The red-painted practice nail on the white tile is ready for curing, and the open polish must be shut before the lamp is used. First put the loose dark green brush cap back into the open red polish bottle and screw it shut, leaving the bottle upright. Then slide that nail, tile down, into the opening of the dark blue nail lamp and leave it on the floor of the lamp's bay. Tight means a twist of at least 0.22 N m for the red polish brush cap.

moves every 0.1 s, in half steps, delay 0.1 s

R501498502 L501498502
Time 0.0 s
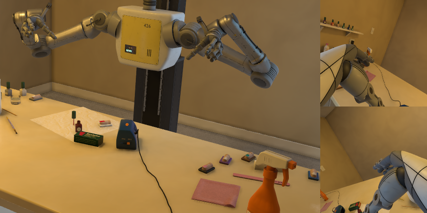C519 R387581705568535436441475423104t509490633i525612635m507613635r489613631e353622825 L545581654437551442448528581104t509510633i525388635m506387635r489387631e631612728

Li499500500m500502500
Li497500500m499521498r500511501
Li494500500m499547484r499545493
L499498502i493500500m500558458r499563468
Lm501542454r500554443
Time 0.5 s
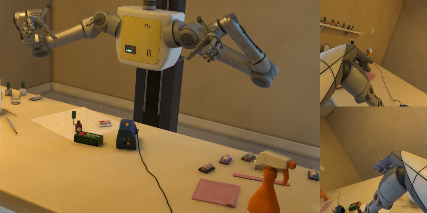C519 R387581705568536436441475423104t509490633i525612635m507613635r489613631e353621825 L545581654437551442448528581089t509510633i520388635m505423627r488417630e631612728

Li497500500m501518466r501525449
hold
Lm500502493
Lm500500495r500500498
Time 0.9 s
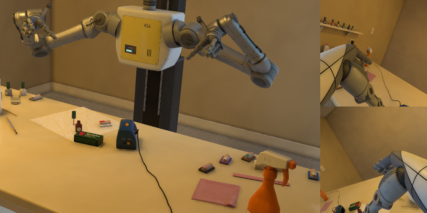C519 R388581705568536436441475423104t509490633i525612635m507613635r489613631e353621825 L545581654437551442448528581074t509510633i516388634m506453584r489456573e631612728

Ri499500500m500498500 Lr500500499
Ri497500500m499479498r500489501
Ri494500500m498453484r499455493
Ri493500499m500441458r499437468
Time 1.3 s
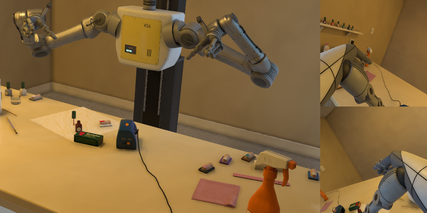C519 R388581705568536436441475423100t509490633i523612635m506600635r489606632e353621825 L545581654437551442448528581074t509510633i516388634m506453580r489456571e631612728

Rm501458454r500446443
Rm502482466r501475449
Rr501494476
Rm500499493r501499493
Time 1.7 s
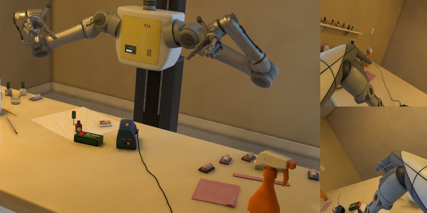C519 R388581705568536436441475423074t509490633i517612634m506548586r488543576e353621825 L545581654437551442448528581074t509510633i516388634m506453580r489456571e631612728

Rm500500495r501500497
hold
Rr500501498
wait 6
Re492476514
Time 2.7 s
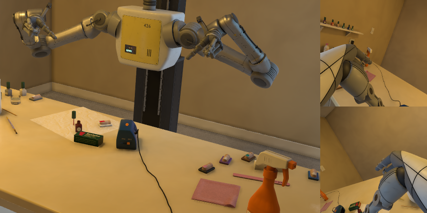C519 R388581705568536436441475423074t509490633i517612634m507547580r489543571e353621825 L545581654437551442448528581074t509510633i516388634m506453580r489456571e631612728

Re479438536
Re472406546
Re475396545
Re481398536
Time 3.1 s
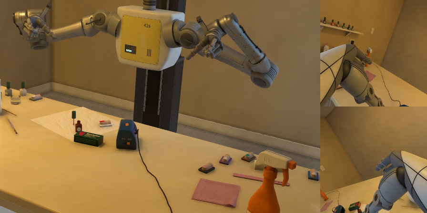C519 R388582705568536436441475423074t509490633i517612634m507547580r489543571e349610831 L545581654437551442448528581074t509510633i516388634m506453580r489456571e631612728

Re488402528
Re492408519
Re496416513
Re498426508
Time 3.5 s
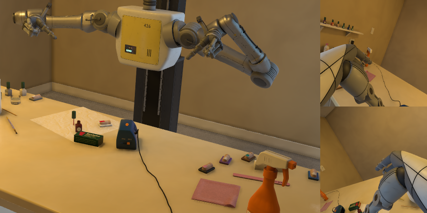C519 R388581705568536436441475423074t509490633i517612634m507547580r489543571e346589837 L545581654437551442448528581074t509510633i516388634m506453580r489456571e631612728

Re502440507
Re501458502
Re502470499
R502500501501502496500t501504501i500492502 L499500502501502504500t501496501i500506501
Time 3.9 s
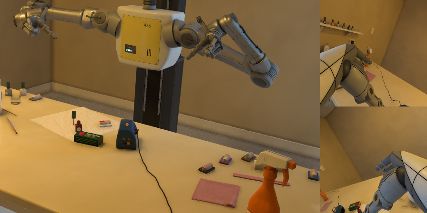C519 R387581705568536436441475423074t509490633i517612634m507547580r489543571e346576839 L545581654437551442448528581074t509510633i516388634m506453580r489456571e631612728

R506502495504506485500t501508501i499489502 L490502499503508518500t501492501i500510501
R510504493508510473500t502510500i500487501e503426484 L483504495506514531500t502490501i500512501
R511506491513514464500t502511500i500488500e504432480 L477508493508518538500t502489500i500511500
R507510490514516460500t502510500i500490500e502452480 L475510493511522543500t502491500i500510500
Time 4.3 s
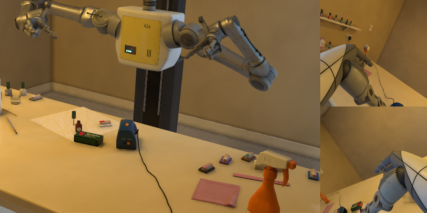C519 R389582704569530435436484425060t510498634i516601636m507547580r489544571e347566837 L542581653429545446449520584061t510502634i516398635m506453580r489456571e629617728

R510516488516518451500t502510500i500490500e497478476 L467512492518526551500t502491500i500510500
R513518485519520435500t502510500i500490500e494492469 L459516490529532565500t502491500i500511500
R515522484522522423500t502511500i500489500e491504468 L451518488540534572500t502490500i500511500
R518522482522522419500t502511500i500495500 L450520487548536572500t502491500i500511500
